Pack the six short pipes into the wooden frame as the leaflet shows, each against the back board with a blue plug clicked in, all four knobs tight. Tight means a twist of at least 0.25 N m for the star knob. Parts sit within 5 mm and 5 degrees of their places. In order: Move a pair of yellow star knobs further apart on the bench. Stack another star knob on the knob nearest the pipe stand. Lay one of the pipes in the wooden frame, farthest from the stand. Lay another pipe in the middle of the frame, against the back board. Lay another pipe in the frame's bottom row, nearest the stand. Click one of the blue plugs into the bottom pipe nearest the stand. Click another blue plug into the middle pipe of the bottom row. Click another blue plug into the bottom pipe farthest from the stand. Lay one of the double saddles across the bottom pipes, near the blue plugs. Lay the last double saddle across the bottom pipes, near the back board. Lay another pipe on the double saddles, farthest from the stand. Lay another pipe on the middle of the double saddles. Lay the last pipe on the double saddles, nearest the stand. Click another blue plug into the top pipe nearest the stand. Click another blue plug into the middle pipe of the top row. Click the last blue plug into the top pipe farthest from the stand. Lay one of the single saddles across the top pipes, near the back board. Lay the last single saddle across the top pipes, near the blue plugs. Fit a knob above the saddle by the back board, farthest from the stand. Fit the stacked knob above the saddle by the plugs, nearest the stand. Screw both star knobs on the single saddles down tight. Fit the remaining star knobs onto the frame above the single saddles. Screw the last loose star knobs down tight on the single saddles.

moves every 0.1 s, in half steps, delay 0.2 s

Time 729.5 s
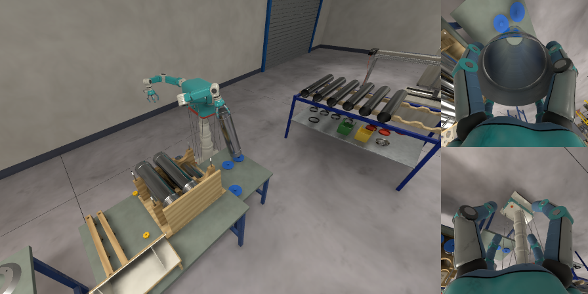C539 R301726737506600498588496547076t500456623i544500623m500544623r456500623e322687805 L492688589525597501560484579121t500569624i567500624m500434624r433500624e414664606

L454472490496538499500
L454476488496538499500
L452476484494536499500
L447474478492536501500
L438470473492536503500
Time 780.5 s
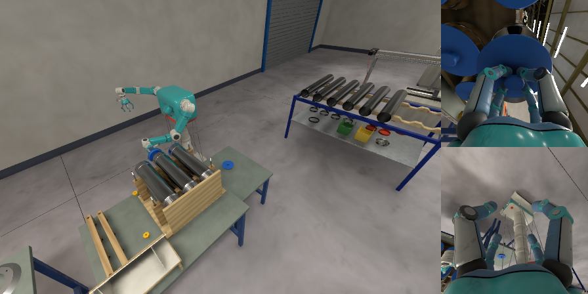C539 R235735709506600498582496557076t500456623i544500623m500544623r456500623e247708776 L343768553563500422555429544019t500514623i514500623m500481623r482500623e375769626

Lt499485492i482495490m496534476r531495479
L509496495498498498500t499485492i482495490m496534475r531495479
L524496483493496493500t499485492i482494490m496534475r531495479
L533496474489496491500t499486492i482494490m496534475r531495479
L533494474487496492500t499486492i482494490m496534475r531495479
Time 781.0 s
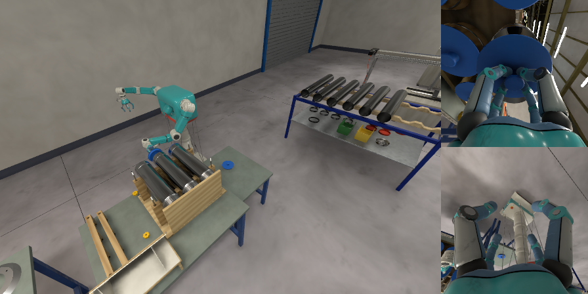C539 R235736709506600498582496557076t500456623i544500623m500544623r456500623e247708776 L345767551564496423552429547019t500514623i514500623m500481623r482500623e376769624

L528494478491496493500t499486492i482494490m496534475r531495479
L520496483t499486492i482494490m496534475r531495479
L513500488t499486492i482494490m496534475r531495479
L506504497t499486492i482494490m496534475r531495479
L502506502t499486492i482494490m496534475r531495479
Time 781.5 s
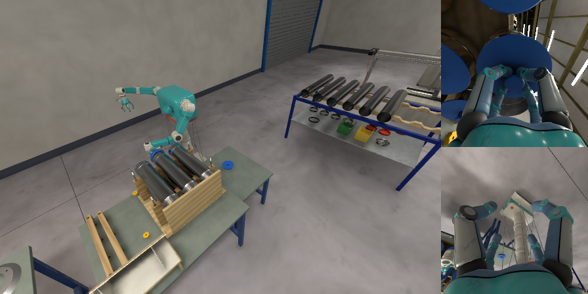C539 R235736709506600498582496557076t500456623i544500623m500544623r456500623e247708776 L351767546565489425548430552019t500514623i514500623m500481623r482500623e380770620

L500506502t499486492i482494490m496534475r531495478
L502502498502500502500t499486492i483494490m496534475r531495478
L505494495507502507500t499486492i483494490m496534475r531495478
L509490495511502511500t499486493i483494490m496534475r531495479
L509490495511500511500t499486493i483494491m496534476r531495479
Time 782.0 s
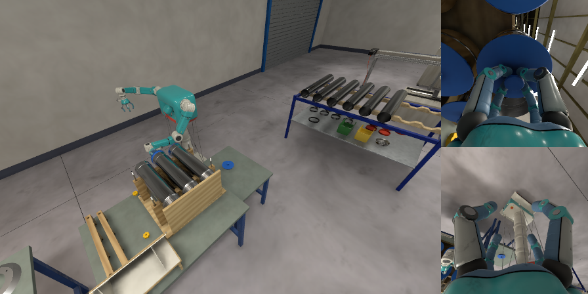C539 R235736709506600498582496557076t500456623i544500623m500544623r456500623e247708776 L351769545565490425549429551019t500514623i514500623m500481623r482500623e380770621

L509490491509500507500t499486493i483494491m496534476r531495479
L511492489t499486493i483494491m496534475r531495479
L513496488t499486493i483494491m496534475r531495479
L516496486t499486493i483493491m496534475r531495479
L518494484t499486493i483493491m496534475r531494479
